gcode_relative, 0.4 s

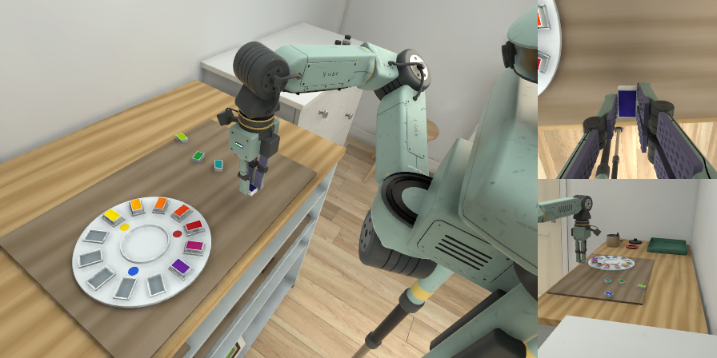R 529 26 92, 0 -1 -100, -6 -100 1, 19. Base. Camera 274 431 543, 34 -66 -67, -82 -55 12

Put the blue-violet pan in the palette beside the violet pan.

G91 G1 X4.2 Y106.9 Z-0.4 A-0.2 B0.2 C-11.3 S13.5
